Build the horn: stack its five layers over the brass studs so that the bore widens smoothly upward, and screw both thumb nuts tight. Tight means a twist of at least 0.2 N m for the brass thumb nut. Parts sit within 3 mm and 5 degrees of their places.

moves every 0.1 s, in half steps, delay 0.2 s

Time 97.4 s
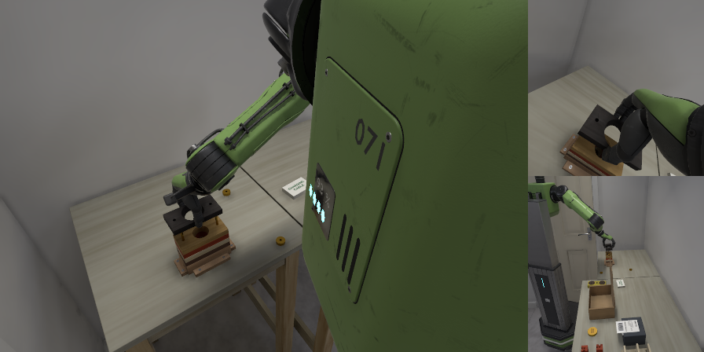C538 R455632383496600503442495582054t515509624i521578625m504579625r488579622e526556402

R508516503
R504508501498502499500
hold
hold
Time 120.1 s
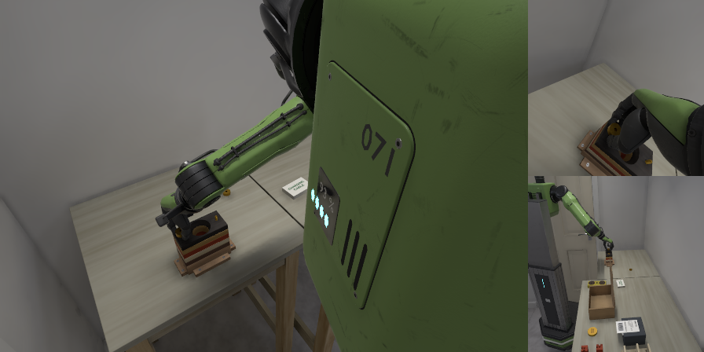C538 R449642378500600499445501584017t515531624i524564625m506563625r490543556e526574389

R499498502503576499500t502510497
R499500502504572501500t501508498i499495499
R501500503504560501500t500503500i500498500m500499500
R499498504506544499500t500499500i500501500m500501500
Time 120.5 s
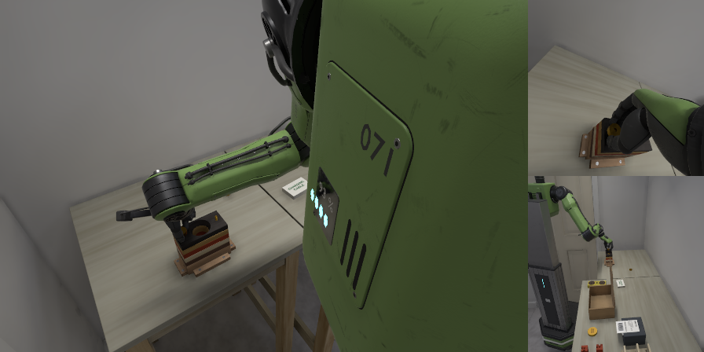C538 R448642378500600499500501600017t515530624i524563625m506563625r490543555e517586377

R499500504503524499500t501498500i500502500m500502500
R499500504503508499500t501497500i500504500m500504500
R501500503500504500500t501496500i500505500m500505500
R499500502500500500500t501493500i500506500m500506500r500498505
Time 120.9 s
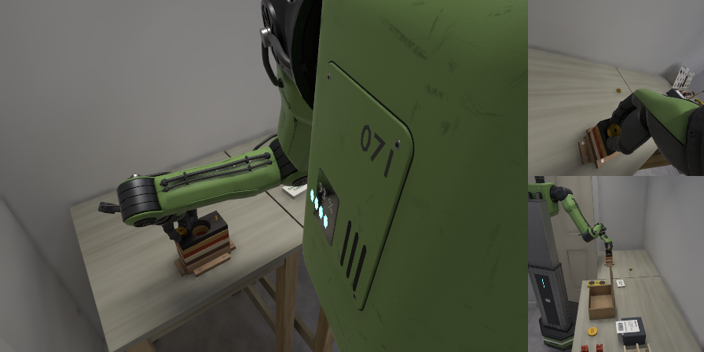C538 R448642378500600501527499596022t514528624i524565625m506565625r490543555e512588374

R500498500498482499500m500505500r500499505
R500498500496462499500t500497500r500499505
R502500501496440499500r500499506
R503500499496422499500
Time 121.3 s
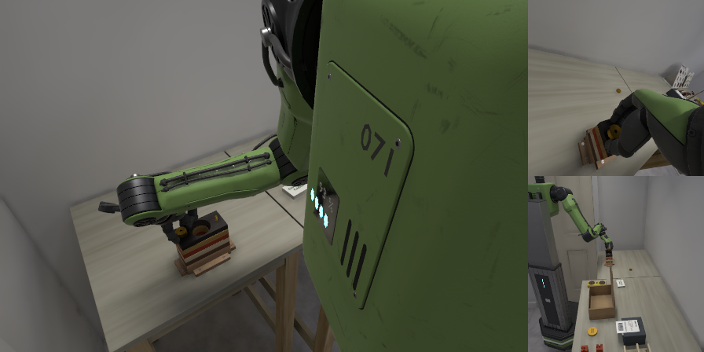C538 R448642378500600501519499598035t515521624i524571626m506571625r490542560e515587376

R502500497497414501500r500499504
R501500496499412502500
R501500496501412503500
R501500498501412503500
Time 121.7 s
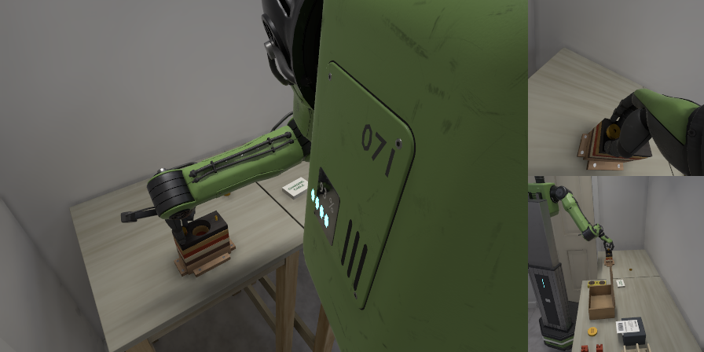C538 R449642378501600499461501592036t515521624i524572626m506572625r490540566e525575388

R501502498499412502500
R501502498498414499500i499499500
R500500500499414497500t500505500i499497500m500498500r500500499
R497500501501412496500t500502500i500499500r500501500
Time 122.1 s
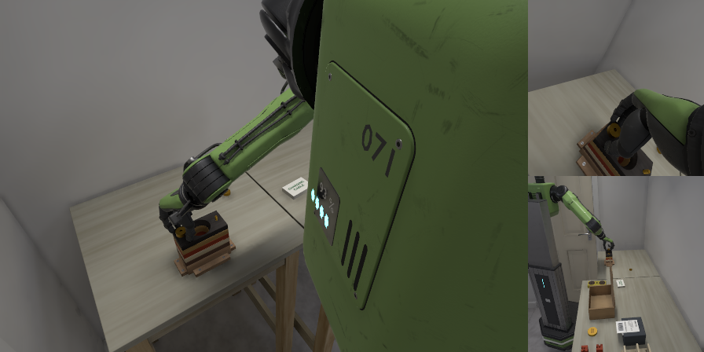C538 R449642378500600500412500548036t515521624i524572626m506572625r490540566e524554402

R497500501499412497500t500506499i500497499m500497499r500500499
R499500502498416499500t500501500i500499500m500498500r500500501
R501498503498434503500t500503500i500498500m500499500r500499500
R502498501497454508500t500501501m500499501r500500501
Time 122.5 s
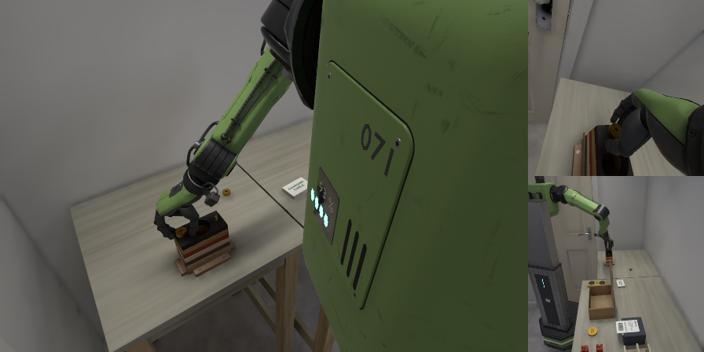C538 R448642378503600502401503483028t515525624i524569625m506570624r490540565e512538409

R502500501498474506500t500503500i500495500m500496500
Rt500504500m500496500
Ri500496500m500495500
R500500500500500500500t500503499i500498499m500500499r500500499
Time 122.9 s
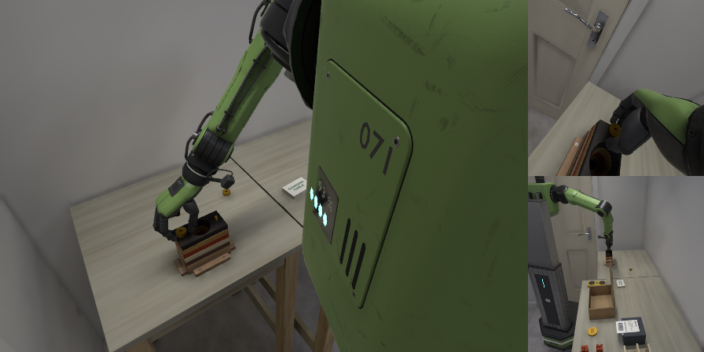C538 R448642378498600501411499454023t515528624i524566626m506567625r490540566e510536410

Rt500508498i499496499m500498499r500500497
Rt501514496i499494498m500496498
Rt501514496i499493498m500495498r500500497
Rt501514495i499490497m500494498r500500497
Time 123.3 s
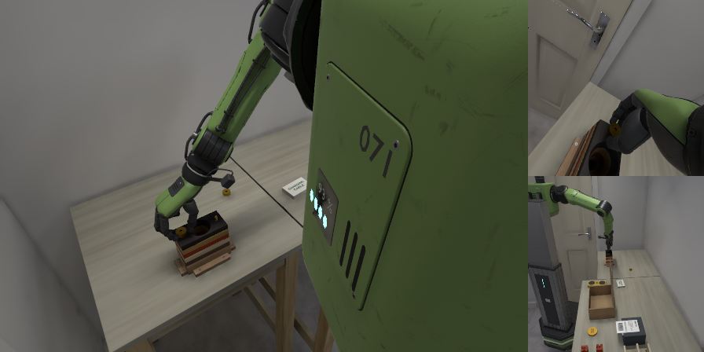C538 R448642378498600501411499454019t515531624i524565625m506564624r490540564e510536409

R498498499499508497500t501514496r500500497
R497498498499522494500t501511497i499492498m499496499r500500497
R498500496502542494500t501510497r500500497
R498498496503562495500t502511497
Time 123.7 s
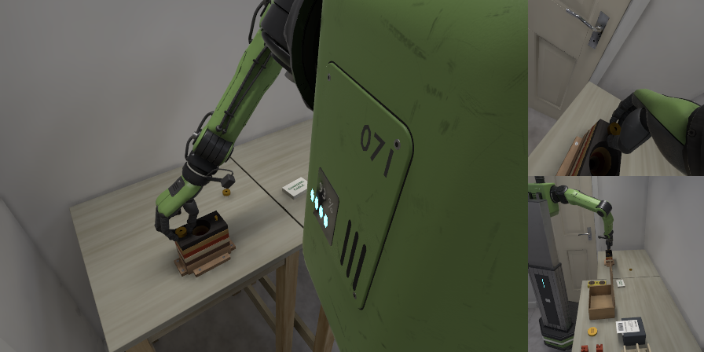C538 R448642379500600500409500458017t515531624i524564625m507563624r490540561e510536410

R499498497501572498500m500497499r500501498
R501498498501574503500t504514496m500496499r500501498
R501498498499576504500t504515496i499493498
R501498498499576504500t504516495i498492497m500495498r500501499
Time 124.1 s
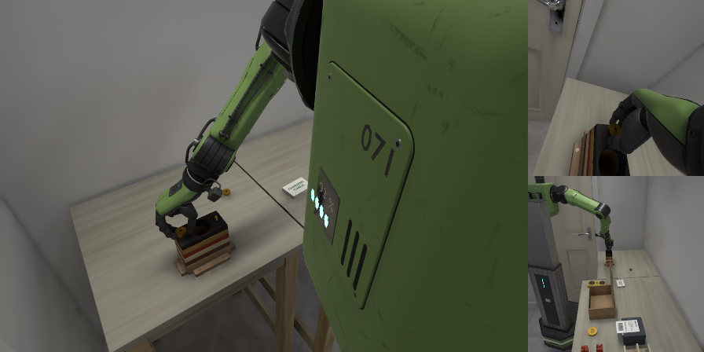C538 R448642378503600500400503505017t514531624i524564625m506563624r490541558e518544407

R499498497501576503500t503515496i498492498
R497500498502576501500t503513496r500501499
R497498498501574498500r500501499
R498498499499574497500t504512497i499493498m500496499
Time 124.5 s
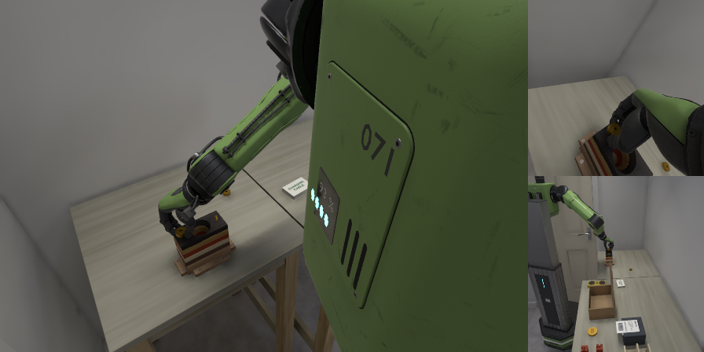C538 R449642378500600499419500559017t514531624i524564625m506563624r490542556e527564397

R497498501498574499500t504511497
R497498501498576499500m500497499
R498498503501576498500t503510497i499494498
R498498503503576499500t503509498
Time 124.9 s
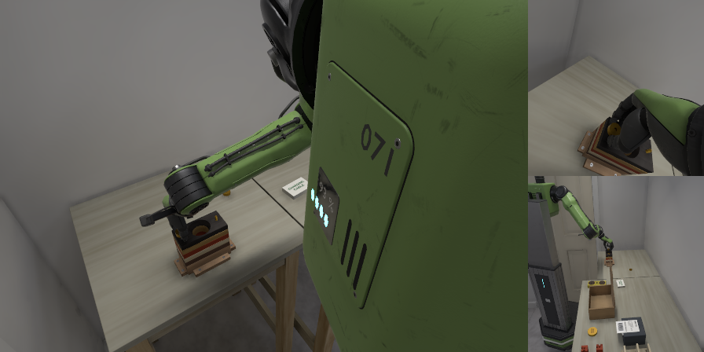C538 R448642378500600498464502593017t514531624i524564625m506563624r490543555e523580384

R498498503506566499500t502505499i500497500m500499500
R498498503506552499500t500501500i500500501m500500501
R498500503504534501500t500499500i500502500m500502500
R499500504503516499500t501498500i500503500m500503500
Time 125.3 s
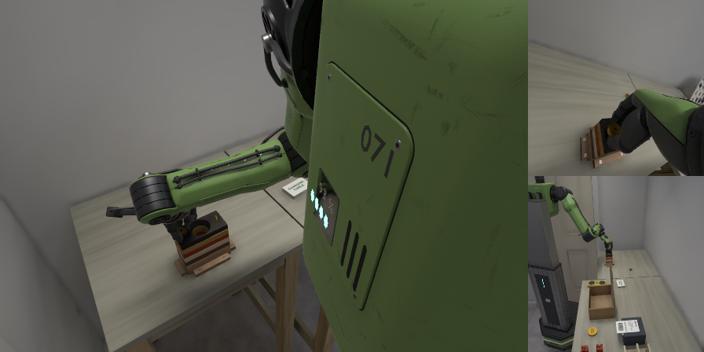C538 R448642378500600500516500599018t514530624i524564626m506563625r490543555e514588375

R499500504t501496499i500504499m500504499
R499500502500502500500t501493500i500506500m500506500r500499503
R499500502500492500500t502493500m500505501r500498506
R502500501497474501500t501495500i500503500m500504501r500498508
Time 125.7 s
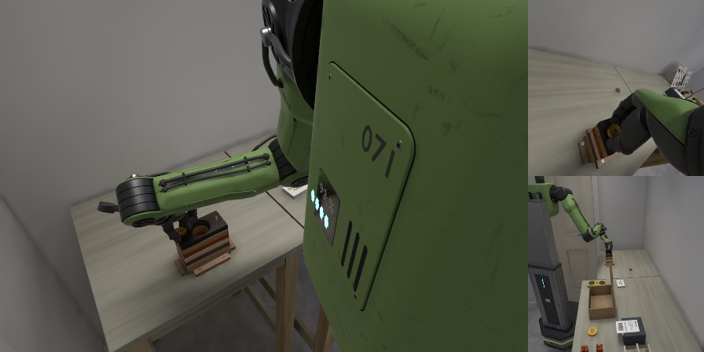C538 R448642378500600501528499596026t514526624i524568625m506567625r490543556e512588373

R502498501496450499500t500499500
R503500499496430499500r500500504
R501500498497418501500
R501500496499412502500r500500502
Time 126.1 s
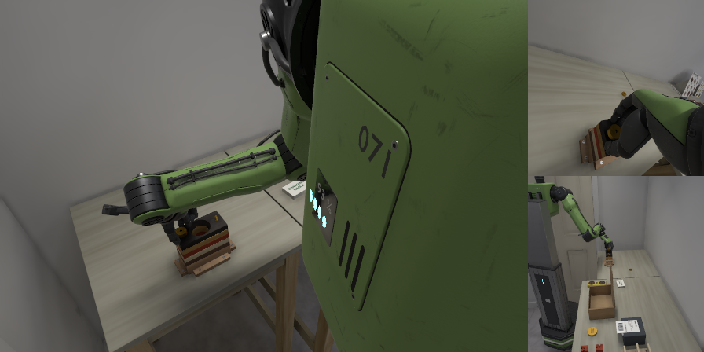C538 R448642378500600499501501600036t515521624i524572625m506572626r490540564e519584380

R501502496502412501500
R502502497502412501500
R501500498501412503500
R501500498499414502500
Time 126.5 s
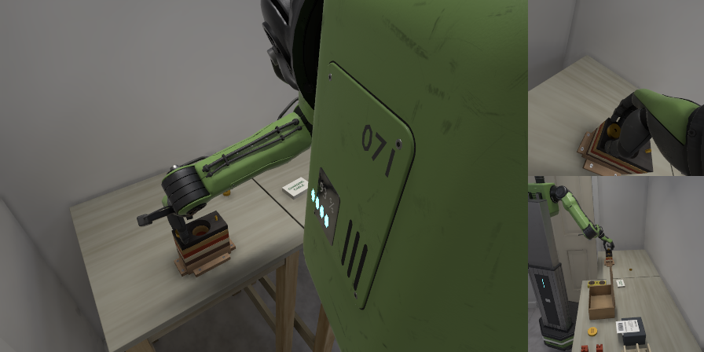C538 R448642378501600500440501580035t515521624i524572625m506572626r490541566e527569393

R501500498498414499500t501503500i500498500m500498500
R500500500499412494500t501508499i499496499m500496499r500500498
R497500501501412496500t500503500i500498500m500498500r500499500
R496502502498412499500t500499500i500501500m501500500
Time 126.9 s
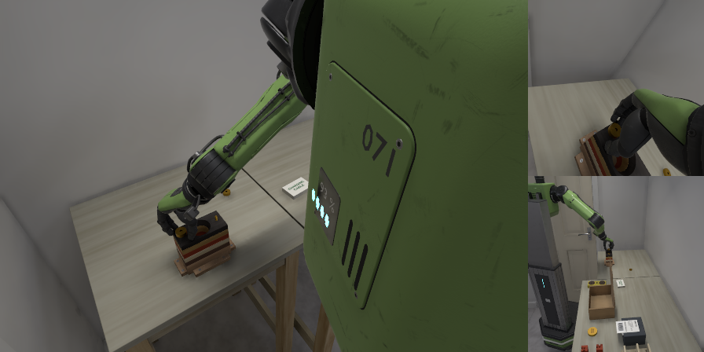C538 R449642378501600500403501525033t515523624i524571625m506571625r490541566e519546406

R499500502496424502500t500499500i500500501m500499500r500500501
R502498501498444506500t500505499i500497499m500498499r500501499
R502500501500464507500t501511498i499494499m500495499r500500497
R502500501499484504500t501516496i499492498m500493498r500500497
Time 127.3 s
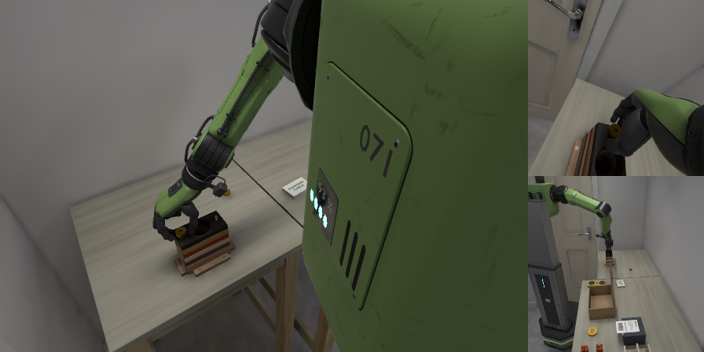C538 R448642378501600501406501465029t515525624i524570626m506569625r490540566e510537409

R500498500499496502500t501515496m500494498r500500497
Rt501515496i500494499m500494498r500500497
R498498499500500500500i500493498r500500497
Rm500493498r500500497
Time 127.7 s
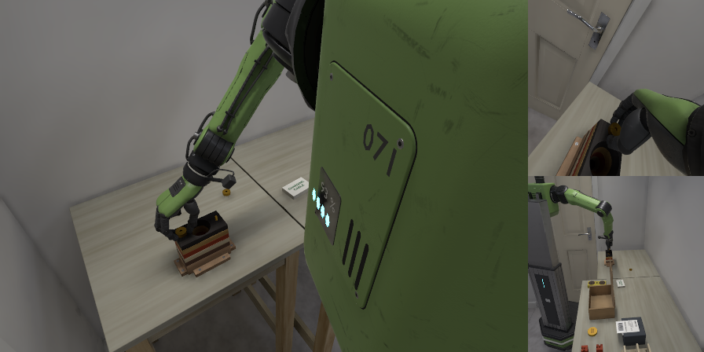C538 R449642378498600500411498454018t516531623i523565624m506564624r490540562e510537409

R498500499t501515495r500501497
R497500498499508497500t501516495i499493498r500501497
R497500498499524494500
R497502498500542493500r500501498
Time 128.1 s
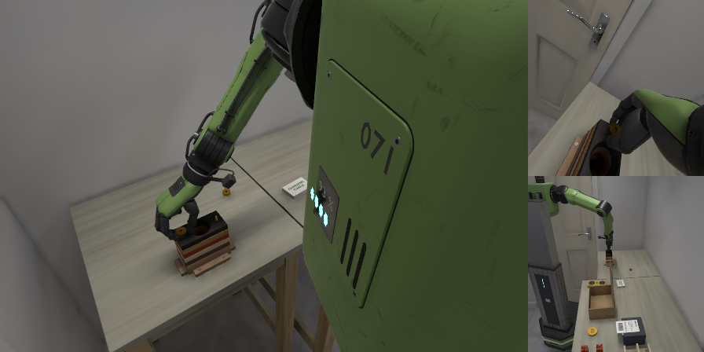C538 R448642378498600500411499455018t516531624i524564624m506564624r490541558e510536409

R497500498503560495500
R498498499502574497500
R500498500499578502500
R500500500499578504500
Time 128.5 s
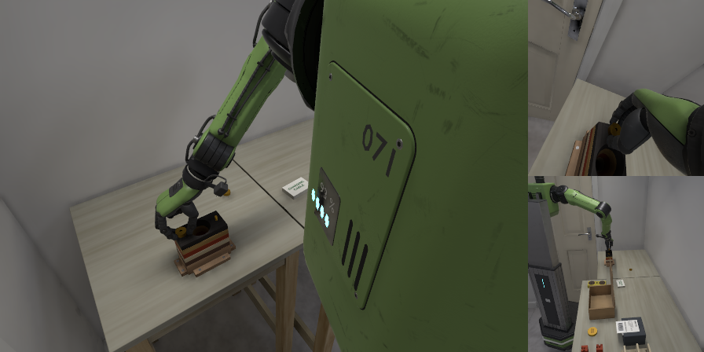C538 R448642378503600501401503489017t515531624i524563624m507564624r490542556e515541408

R500500500502576504500t502514496i499496499m499494498r500501500
R501500498501576503500t502512497i499497500m499495499
R498502499500576500500t502511497
R497500501500576500500i499496499
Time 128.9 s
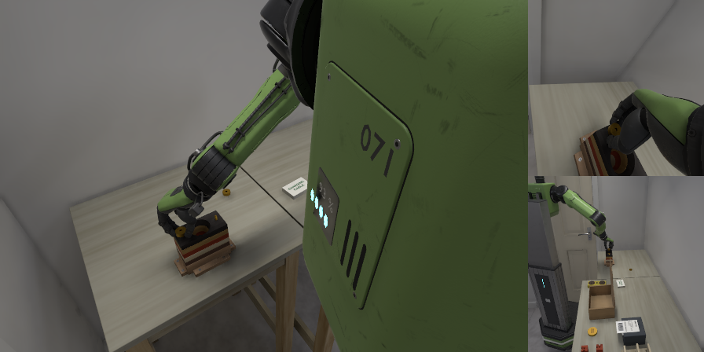C538 R448642378500600500411500546018t515531624i524564625m506564624r490543556e526559400

R497500501499576497500t501512497m500495498
R498500503499574497500t502513496i499495498m500494497
R498500503498576499500t502515495i499494498m500493497
R499500504501576498500t502516494
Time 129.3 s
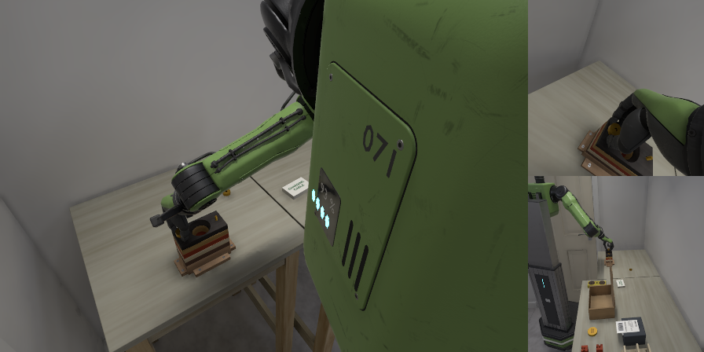C538 R448642378500600498451502587018t515531624i523564625m506564625r490543556e525577387

R499500504503576499500t502517495i499493499m500492498
R499500504506566499500t502514496i500495499m500494498
R501500503506550499500t502510497i500497499m500495499
R501500503504532501500t501506498i500499499m500498499
